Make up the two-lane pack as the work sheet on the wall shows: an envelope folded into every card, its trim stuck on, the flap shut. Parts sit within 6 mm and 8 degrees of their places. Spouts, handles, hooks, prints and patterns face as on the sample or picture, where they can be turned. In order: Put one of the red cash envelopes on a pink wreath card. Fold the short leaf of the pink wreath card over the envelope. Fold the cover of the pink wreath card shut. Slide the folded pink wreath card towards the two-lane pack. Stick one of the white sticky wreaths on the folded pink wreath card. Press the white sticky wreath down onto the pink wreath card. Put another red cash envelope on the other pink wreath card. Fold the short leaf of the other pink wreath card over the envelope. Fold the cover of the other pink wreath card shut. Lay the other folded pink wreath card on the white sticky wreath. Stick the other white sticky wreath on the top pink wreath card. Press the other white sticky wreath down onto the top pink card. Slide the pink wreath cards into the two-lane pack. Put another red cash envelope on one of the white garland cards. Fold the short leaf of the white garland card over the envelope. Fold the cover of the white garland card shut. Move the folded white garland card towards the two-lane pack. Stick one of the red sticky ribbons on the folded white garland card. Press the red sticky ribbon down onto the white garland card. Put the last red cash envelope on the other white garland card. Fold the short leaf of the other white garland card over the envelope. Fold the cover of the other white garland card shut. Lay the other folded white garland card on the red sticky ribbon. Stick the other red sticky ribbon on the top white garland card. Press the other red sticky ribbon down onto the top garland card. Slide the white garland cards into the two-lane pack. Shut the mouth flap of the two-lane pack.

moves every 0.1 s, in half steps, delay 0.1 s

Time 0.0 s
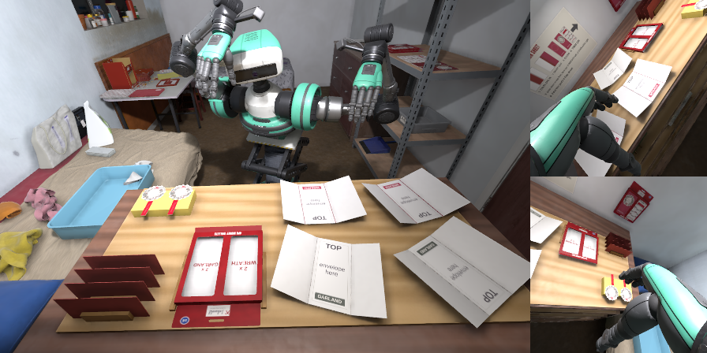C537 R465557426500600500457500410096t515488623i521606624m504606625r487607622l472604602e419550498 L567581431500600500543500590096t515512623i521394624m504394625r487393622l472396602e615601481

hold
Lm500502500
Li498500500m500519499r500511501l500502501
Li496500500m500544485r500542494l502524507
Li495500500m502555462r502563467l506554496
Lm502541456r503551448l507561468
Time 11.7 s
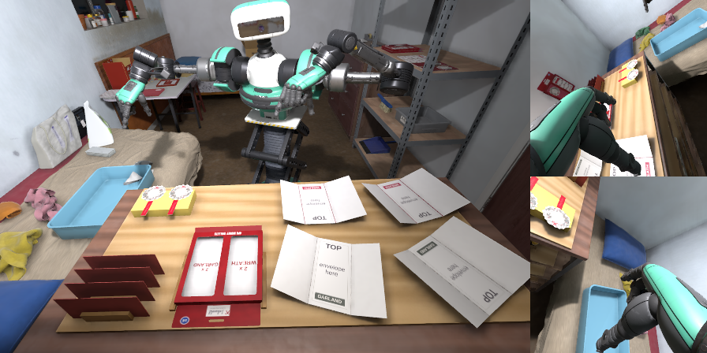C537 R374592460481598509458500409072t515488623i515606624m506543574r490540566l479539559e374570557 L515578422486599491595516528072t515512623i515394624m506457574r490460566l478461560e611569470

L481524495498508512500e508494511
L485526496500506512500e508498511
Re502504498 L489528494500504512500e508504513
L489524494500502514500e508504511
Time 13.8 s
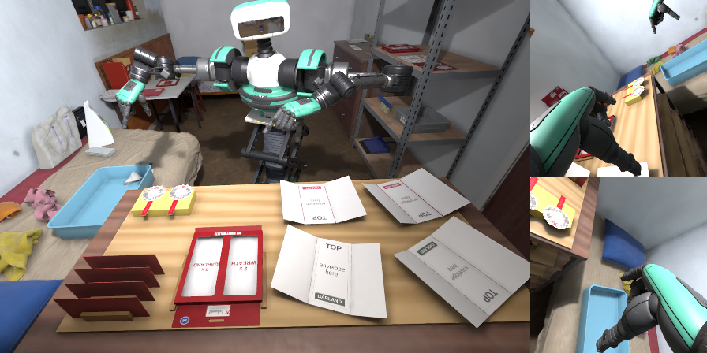C537 R374592460481598509458500409072t515488623i515606624m506543574r490540566l479539559e374570557 L507592418459591489587542523072t515512623i515394624m506457574r490460566l478461560e615572476

B512507519
B520513532
B528517543
B533521552
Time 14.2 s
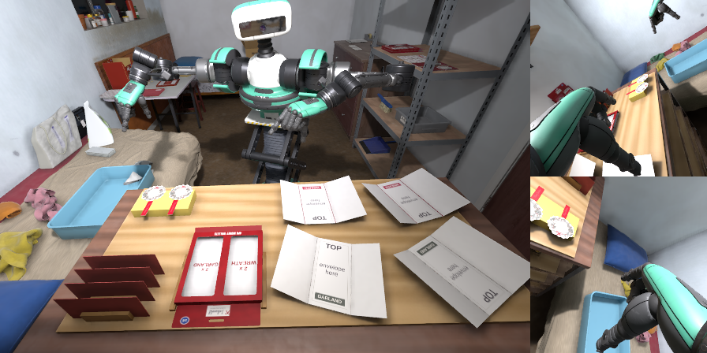C537 R380592447481598507464500407072t515488623i515606624m506543574r490540566l479539559e374570539 L515592413460591486586542529072t515512623i515394624m506457574r490460566l478461560e621572477

R503500495 B537523559
B539525564
L502498502 B541526565
B540526564
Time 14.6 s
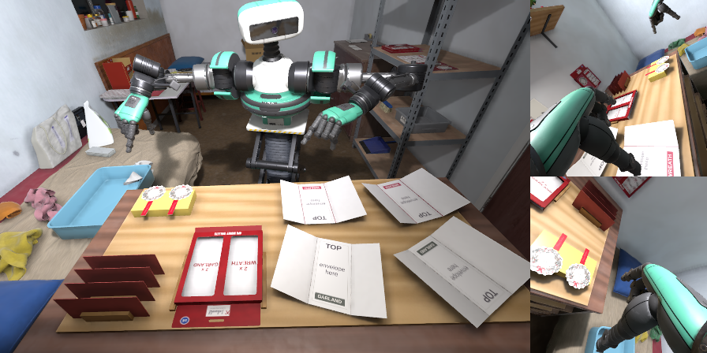C537 R401592409480598504479500402072t515488623i515606624m506543574r490540566l479539559e380570498 L539592398463591480580542543072t515512623i515394624m506457574r490460566l478461560e633572480

B537524560
B533521554
B528517544
B521513533
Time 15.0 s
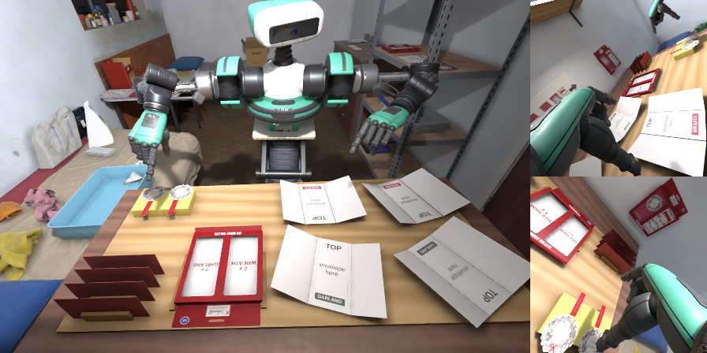C537 R427592377479598501495500400072t515488623i515606624m506543574r490540566l479539559e391570464 L566593388466591475572542555072t515512623i515394624m506457574r490460566l478461560e644572484

B513508521
hold
hold
hold
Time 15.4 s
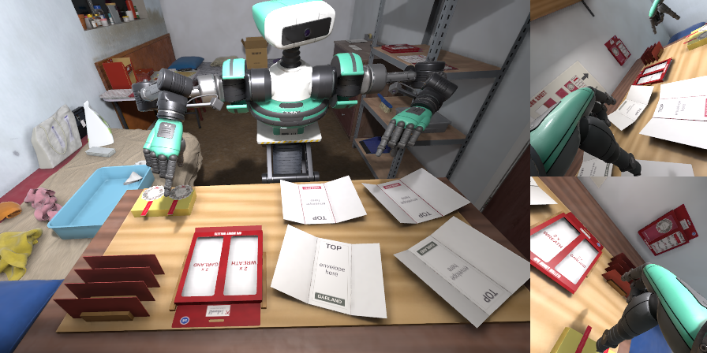C537 R437592368479598500501500400072t515488623i515606624m506543574r490540566l479539559e395570456 L575593386467591473569542559072t515512623i515394624m506457574r490460566l478461560e647572486

hold
hold
hold
hold
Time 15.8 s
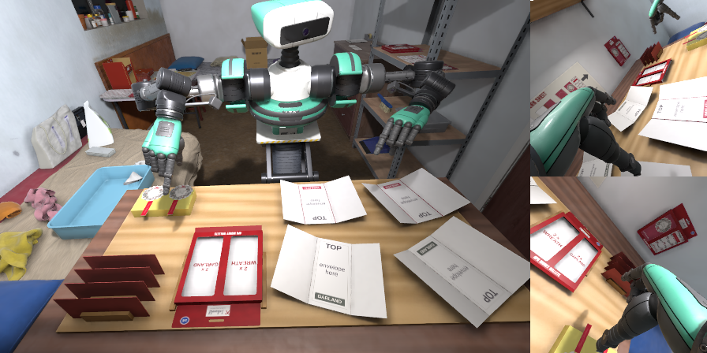C537 R436592368479598500500500400072t515488623i515606624m506543574r490540566l479539559e395570456 L574592386468591473569542558072t515512623i515394624m506457574r490460566l478461560e647572486

hold
R495502497t500503501i500497501 L502502498498508502500t500497501i500503501
R492506489500500498500t500509502i500492502 L505508493499518504500t500491502i500508502
R486510478499500496500t500511501i500489501 L510520486497532507500t500489501i500511501
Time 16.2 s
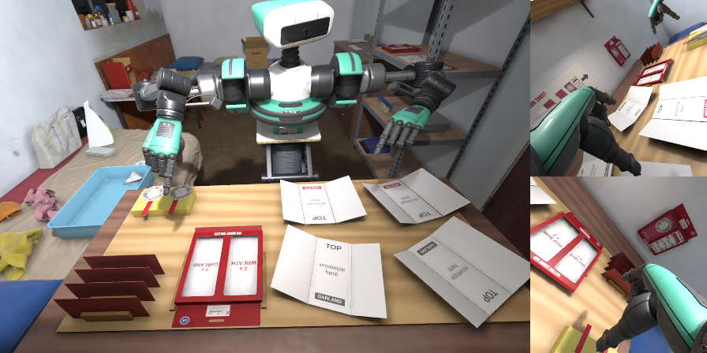C537 R435592368479598500500500400069t515489623i515604624m506543574r490540566l479539559e395570456 L574593386466590473571543556069t515511623i515396624m506457574r490460566l478461560e647572484

R479512471501500494500t500511500i500487500 L511528480495546509500t500488500i500513500
R474516466501500492500t500510500i500489500 L516538471492556513500t500490500i500511500
R474518464t500511500i500488500 L517542465492562515500t500489500i500512500
R476518463499500494500t500513500i500487500 L518546463495564517500t500487500i500513500
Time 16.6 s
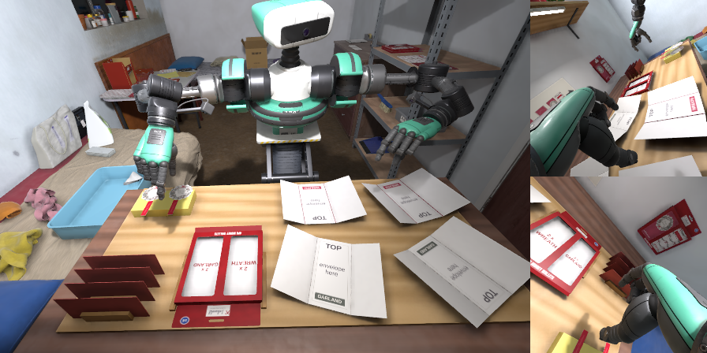C537 R431595362484599500500500400047t515503625i516588625m506543574r490540566l479539559e395571455 L576598382452586483581550529047t515496625i516412625m506457574r490460566l478461560e646574471

R476516463499500494500t500511500i500488500 L516546463497564517500t500489500i500512500
R474516464t500510500i500488500 L515542465499560516500t500490500i500512500
R474516466499500496500t500509500i500493500 L512536472498554514500t500491500i500505500e444540390
R474516466499500496500t500509500i500495500 L509526480500542510500t500491500i500505500e448540417
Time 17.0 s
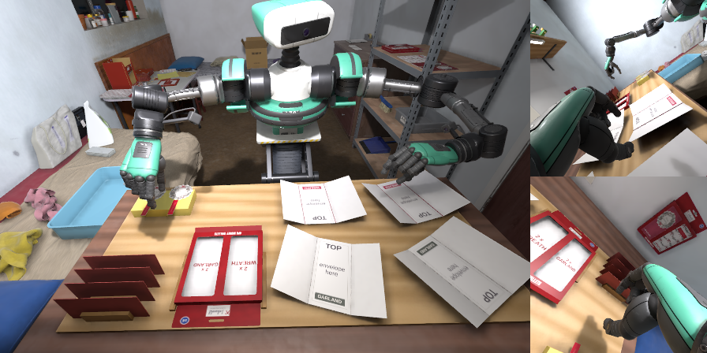C537 R427599355487599500501500400026t515517625i516573626m506543574r490540566l479539559e396572452 L579606376440580504579560493025t515483625i516427626m506457574r490460566l478461560e638580448

R474516466499502494500t500501499i500496499 L506516489501528506500t500499499i500505499l500500499e459536448
R474516466t501511497i501484496m500500498r500500498l500500499 L503506495t501489497i501517496m500500498r500500498l501499498e480518475
R474514464497500496500t500503500i499498500m500500501r500500499l501500500 Lt500498500i500502500m500500501r500500499l501500500
R474516466499500496500t501510499i501493499m500500499l500500499 Lt501489498i501507498m500500499r500500499l500500499
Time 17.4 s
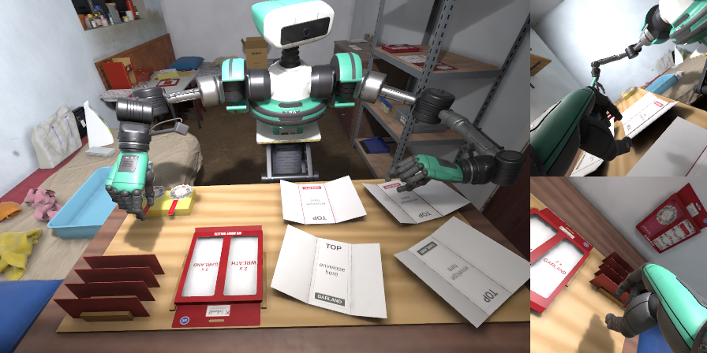C537 R422602347490599501500501400011t516526623i516562623m506543573r490540565l478539559e398573449 L580609374438577515574564480011t516474623i516438623m506457573r490460565l479461559e632584441

R474516464499500496500t499497501i499507502m500500501r500500501l500500501 Lt499503501i499493502m500500501r500500501l500500501
R474516464499500496500t499498501 Lt499503501
R474516464499500496500
R474516466499500494500
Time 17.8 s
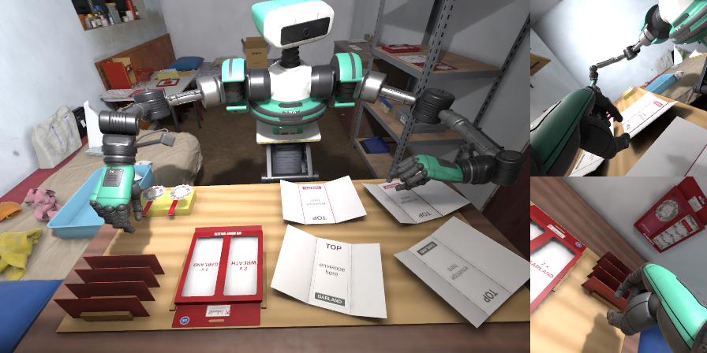C537 R417606340493600501500501400014t515526624i515567625m506543574r490540566l478539560e401574444 L580609374438577515575563480014t515474624i516433625m506457574r490460566l479461560e632584441

R474516466499500494500
R476516465499500494500
R477516467497502494500
R482512475497502494500
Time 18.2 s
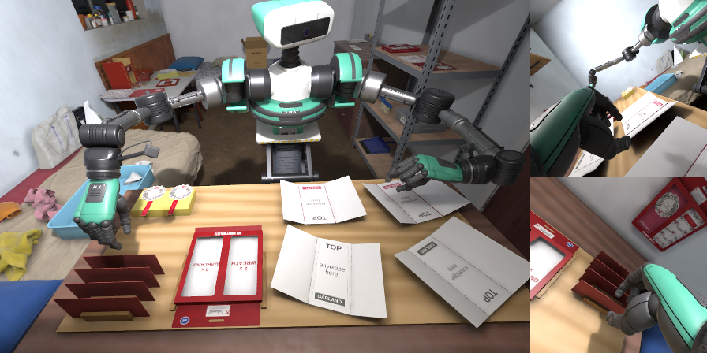C537 R412609333497600501500501400015t515526625i515568625m506543574r490540566l478539560e404576439 L580609374438577515575563480015t515475624i515432625m506457574r490460566l479461560e632584441

R487508484
hold
R500500498500500500500
hold
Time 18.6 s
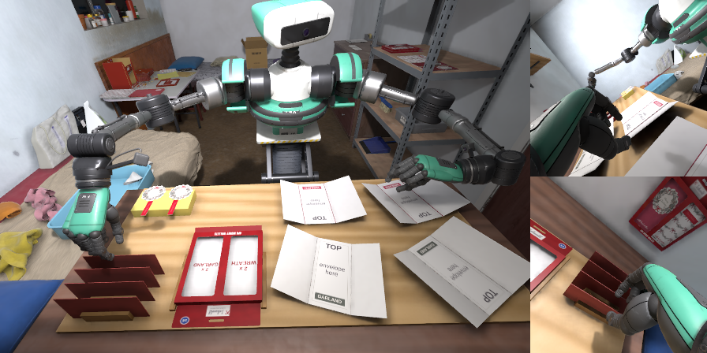C537 R410611330500600500500500400015t515526625i515568625m506543574r490540566l478539560e406576437 L580609374438577515575563480015t515475624i515432625m506457574r490460566l479461560e632584441

hold
R498500502
R498502502t500507500i500495500 L492504501t500494500i500505500
R500508500 L480510501e496514499
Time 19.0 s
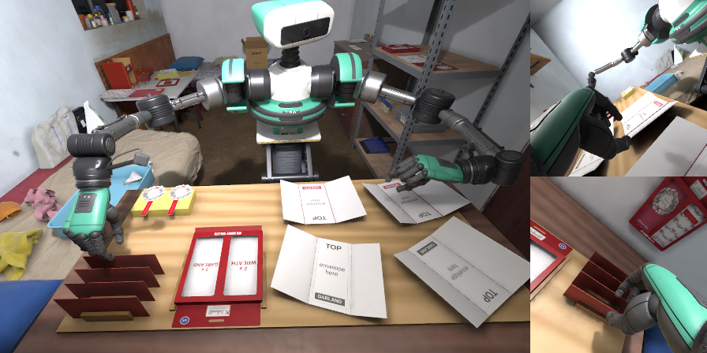C537 R410611330500600500499500400013t515527625i515567626m506543574r490540566l478539560e406576437 L579610374438577515575563480014t515474625i515433626m506457574r490460566l479461560e632584441

R500518500t500506500i500495500 L460520500t500494500i500505500e491526497
R500530500t500505500i500494500 L439528500t500495500i500505500e487536496
R500536502t500505500i500494500 L435532500t500495500i500505500e487538494
R500534500t500505500i501494500e496504503 L448526502t500495500i500506500e487534496
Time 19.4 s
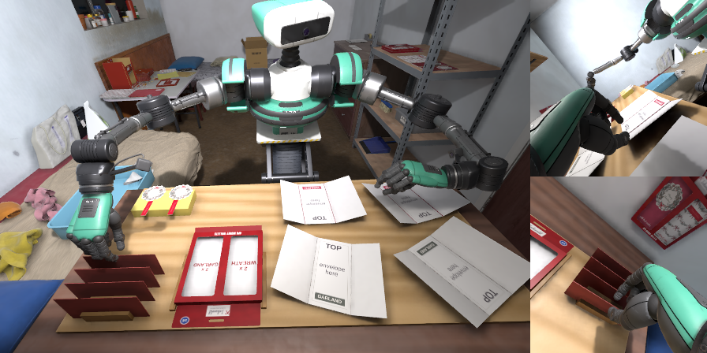C537 R410616330500600500499500400002t515535625i516560626m506543574r490540566l478539560e405578438 L569615374438577515575563480003t515467625i516440626m506457574r490460566l479461560e630591440

R500524500t500505500i501494500 L468514501t500499500i500502500e489524498
R500510500t500505500i501494500 L486504500t500495498i501506498r500500499l500500499
Rt500505500i501494500 Lt500498500i500502500r499500500l500500499
Rt500506498i501494498r500500499l501500499 Lt500497499i500504499
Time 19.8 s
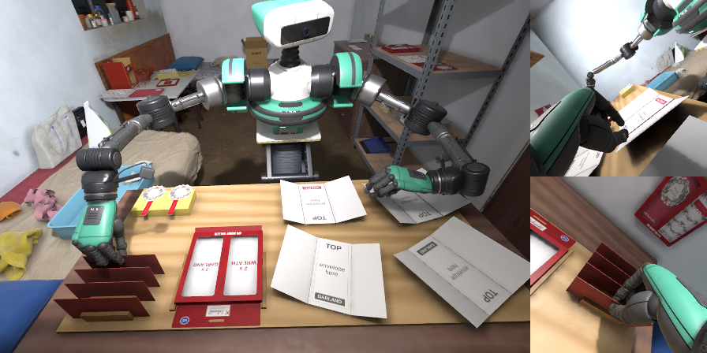C537 R410619330500600500499500400000t515540625i517554626m506543574r490540566l478539560e405578438 L565617374438577515575563480000t515462624i516445625m506457574r490460566l479461559e629594440

Rt501510496i502490496m500500498r500500497l501500498 Lt500494498i501506498m500500498r500500498l500500498
Rt501514494i501489495m500500497l501500497 Lt500500501i500499500m500500501r501500500l500500501
R502496502i501491496m500500497r500500497 Lt500502501
R502486502i501492497m500500497r500500497l501500498 Lr500500501
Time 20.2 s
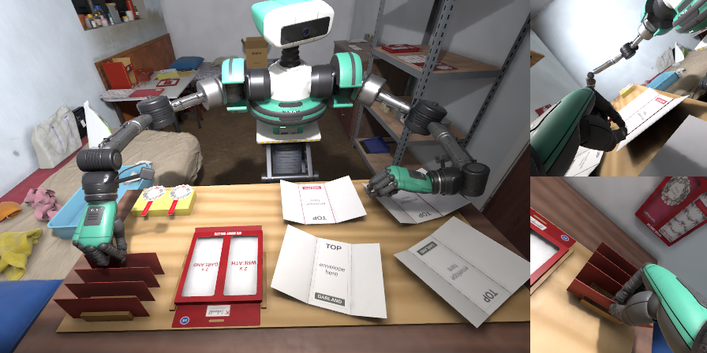C537 R410620330500600500499500400000t515539625i517550625m506543571r490540563l479539557e405578438 L565617374438577515575563480000t515461624i516446625m506457574r490460565l478461559e629594440

R500468502t501514496m500500497r500500497l500500498
R502448502m500500497r500500497l500500498
R515438508500496500500
R538440520498490498500t502514495m500500497r500501497l500501498
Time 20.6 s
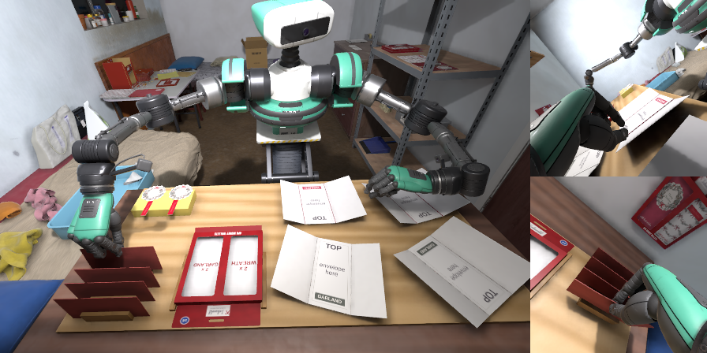C537 R410613330500600500499500400000t515539625i517550625m506543568r490540560l479539555e405576438 L565617374438577515575563480000t515462624i516445625m506457575r490460566l478461560e629594440

R567456536497484496500
R593472552495480495500i501493497m500500497r500501498l500501498
R613486561495476495500
R620490564495474495500m500501498r500501498l500501498
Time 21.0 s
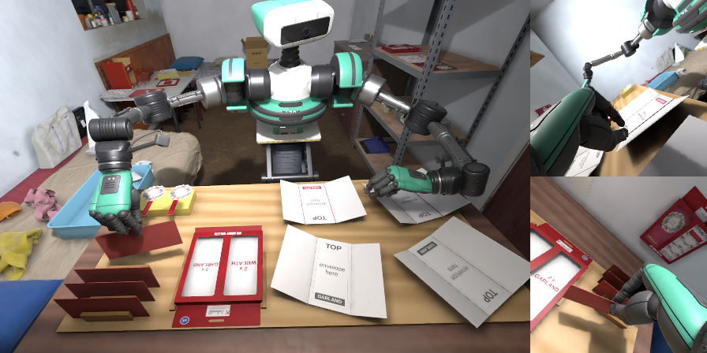C537 R425605338502600497511497401000t515539625i517550625m506543565r490541558l478541552e402575442 L565617374438577515575563480000t515462624i516445625m506457575r490460566l478461560e629594440

R622492563495472493500e484498527
R624492563494468491500e487496522
R625496561494462489500m500501499r499502499
R627496557492456489500
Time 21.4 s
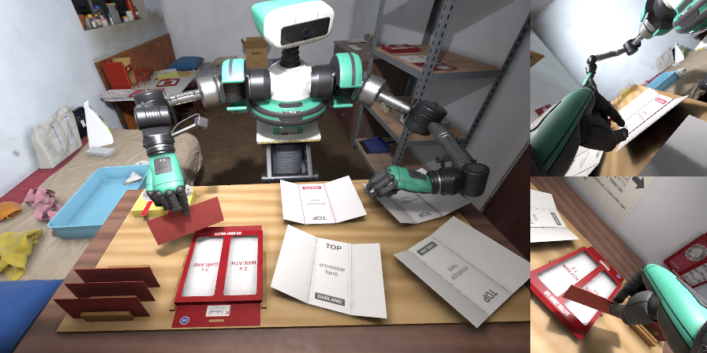C537 R452603352508599493534491406000t515539625i517550625m506545563r490542556l478542551e398575449 L565617374438577515575563480000t515462624i516445625m506457575r490460566l478461560e629594440

R626498553490452487500
R628498550488448488500
R627500548488448488500
R629500548490446487500e517512469
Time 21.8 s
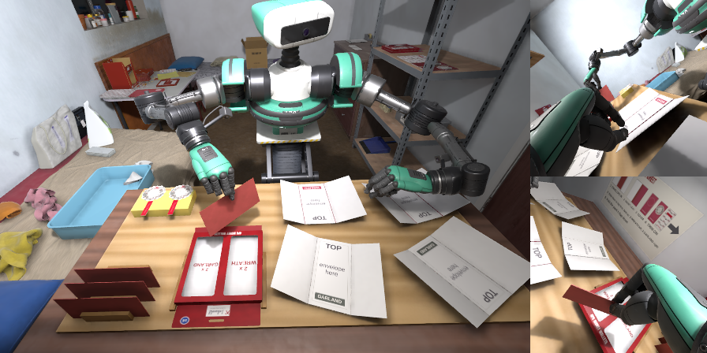C537 R478603362518598490562481424000t515539625i517550625m506545563r490543556l478542551e399578447 L565617374438577515575563480000t515462624i516445625m506457575r490460566l478461560e629594440

R629498548490446485500
R629498548490446485500
R627498548488448486500
R627500548488448488500t503515495
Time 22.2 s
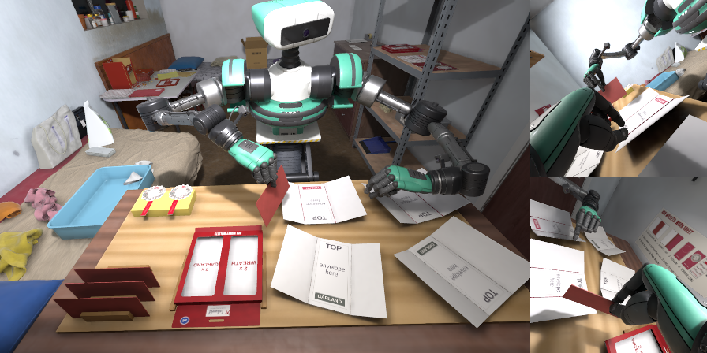C537 R504603372530595492583470453000t515539625i517550625m506545563r490543556l478542551e405582438 L565617374438577515575563480000t515462624i516445625m506457575r490460566l478461560e629594440

R627500546488448488500e558526442
R627500546488448488500e567526439
R622504543490454487500e574528442
R617512536492462489500e578530445
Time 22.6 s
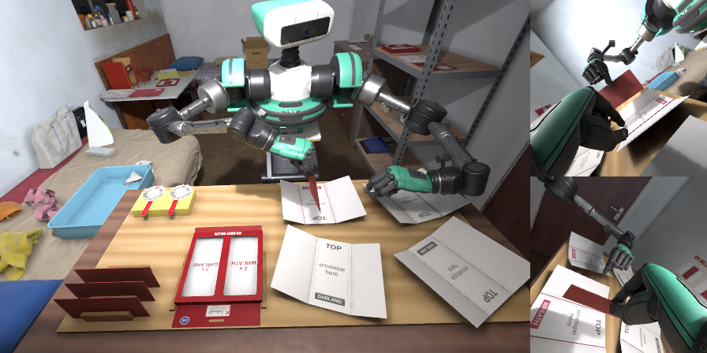C537 R529603381539592497591460487000t515540625i517550625m506545563r490543556l478542551e419587426 L565617374438577515575563480000t515462624i516445625m506457575r490460566l478461560e629594440

R599516523495474493500
R571518513495486497500
R541514505498494498500
hold
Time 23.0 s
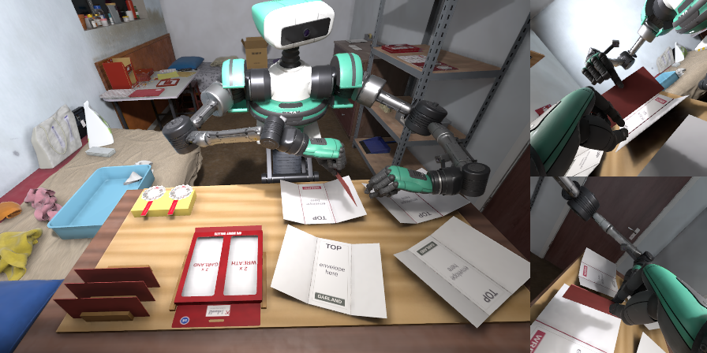C537 R545606385542591500591458500000t515540625i517550625m506545563r490543556l478542551e430590420 L565617374438577515575563480000t515462624i516445625m506457575r490460566l478461560e629594440

hold
hold
hold
Rt504515495i501494498
hold
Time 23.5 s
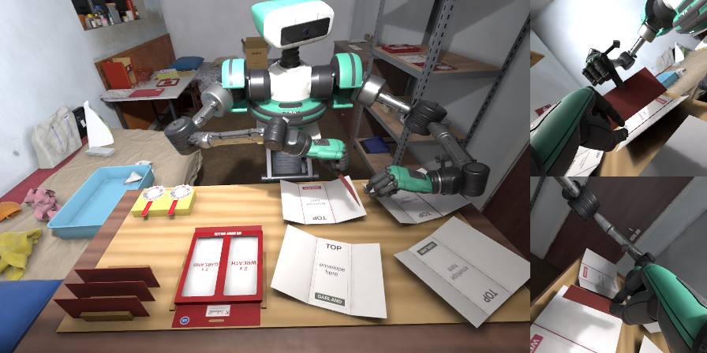C537 R545606385543590500590457500000t515540625i517550625m506545563r490543556l478542551e430591419 L565617374438577515575563480000t515462624i516445625m506457575r490460566l478461560e629594440

hold
hold
R498500500
hold
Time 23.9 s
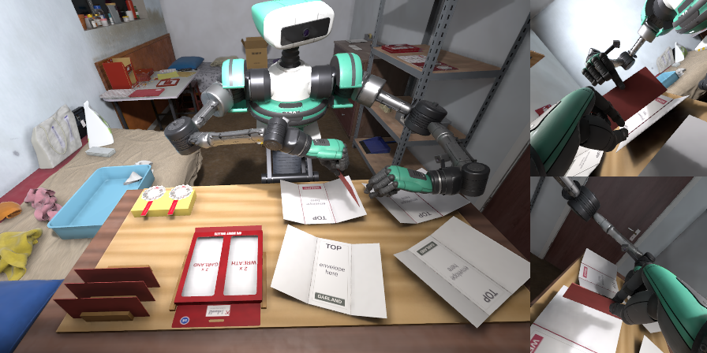C537 R545606385543590500590457500000t515540625i517551625m506545563r490543556l478542551e430591419 L565617374438577515575563480000t515462624i516445625m506457575r490460566l478461560e629594440

hold
hold
B500496500
B500484500
B500469501
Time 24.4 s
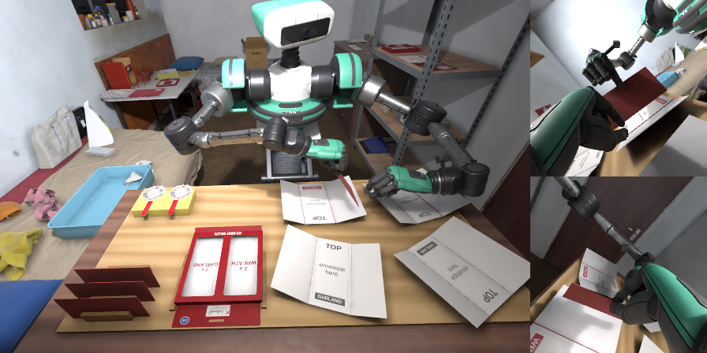C537 R544606385542591500591458500000t515540625i517551625m506545563r490543556l478542551e428591420 L564617374438577515574564480000t515462624i516445625m506457575r490460566l478461560e627594440

B500462501
B500468500
B500483499
R512500502
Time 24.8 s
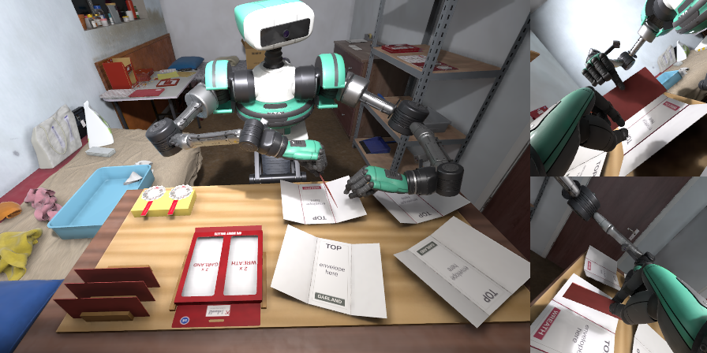C537 R528606385544590499590456500000t515540625i517551625m506545563r490543556l478542551e416591420 L548616374439578515575563480000t515462624i516445625m506457575r490460566l478461560e615594440

hold
hold
hold
hold
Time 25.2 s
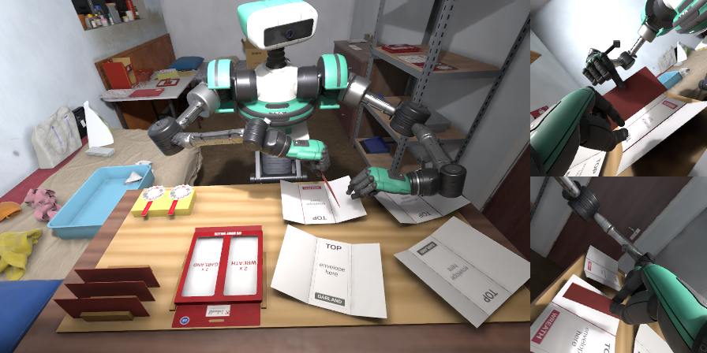C537 R532606385543590500590457500000t515541625i517551625m506545563r490543556l478542551e417591419 L552617374438577515575564480000t515462624i516445625m506457575r490460566l478461560e616594440

hold
L502500502
hold
hold
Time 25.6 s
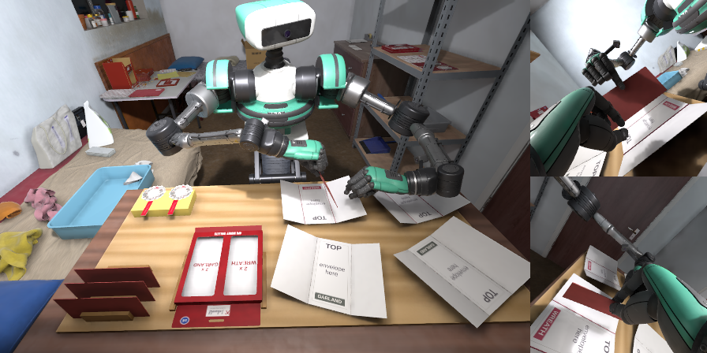C537 R531606385543590500590457500000t515541625i517551625m506545563r490543556l478542551e416591419 L551617374438577515575563480000t515462624i516445625m506457575r490460566l478461560e615594440

hold
R498508502502502500500
R498518502504506497500
R499536504507510495500
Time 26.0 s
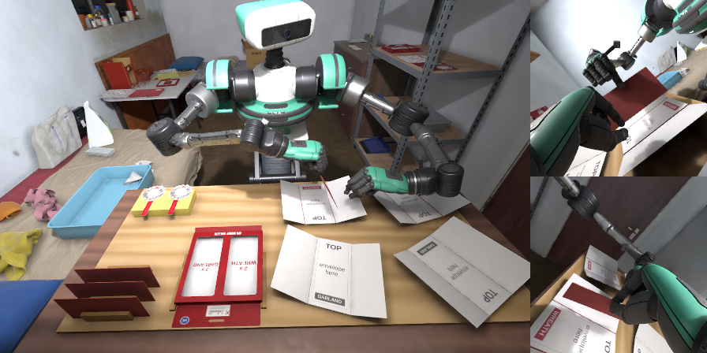C537 R531608385543590500590457498000t515541625i517551626m506545563r490543556l478542551e416592420 L551617374438577515575563480000t515462624i516445625m506457575r490460566l478461560e615594440

R497548505509514494500
R497550505509512494500
R499542504505510495500
R500528502
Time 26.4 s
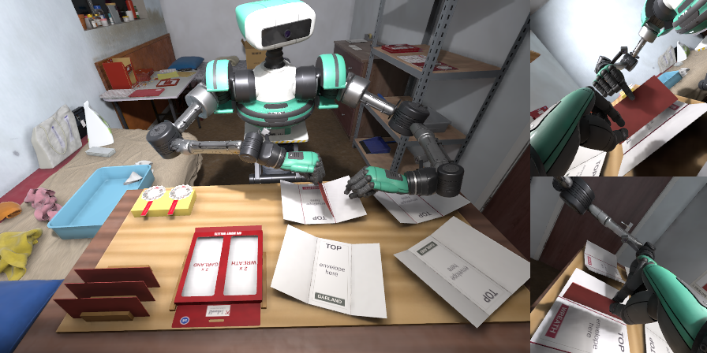C537 R531617386547588501588454488000t515541625i517551626m506545563r490543556l478542551e413597423 L551617374438577515575563480000t515462624i516445625m506457575r490460566l478461560e615594440

R500516502
R500504500500500500500
hold
R500500500
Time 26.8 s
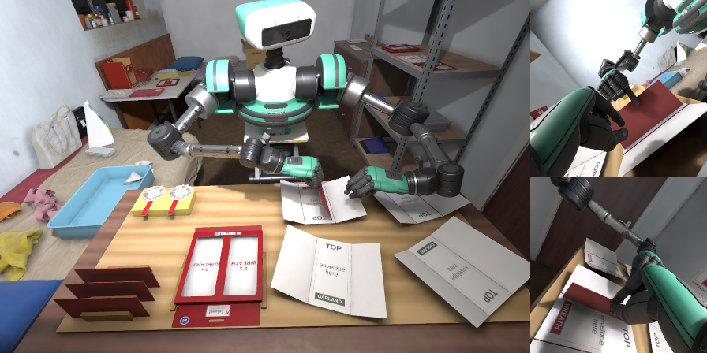C537 R531619386547588501588453487000t515541625i517551626m506545563r490543556l478542551e413598424 L551617374438577515575563480000t515462624i516445625m506457575r490460566l478461560e615594440

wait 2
Rt502507498i501496499
Rt500499500i500501500
hold
Rt500499500i499502501
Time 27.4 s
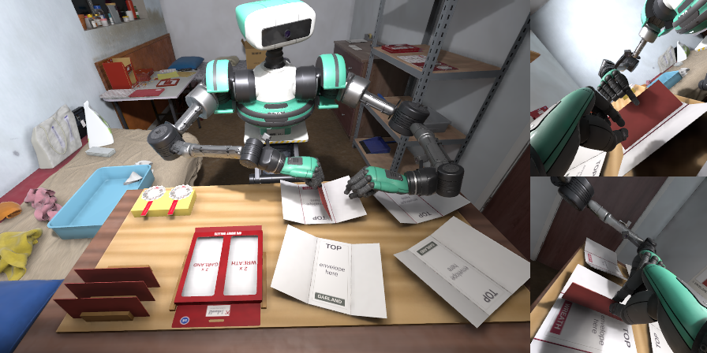C537 R531619386547588501588453487000t515539625i517552626m506545563r490543556l478542551e413598424 L551617374438577515575563480000t515462624i516445625m506457575r490460566l478461560e615594440

Rt500499500
Rt500498500i499504501
Rt501493499i499510500m500500502r500498504l500499503
Rt501488499i499513499m500499507
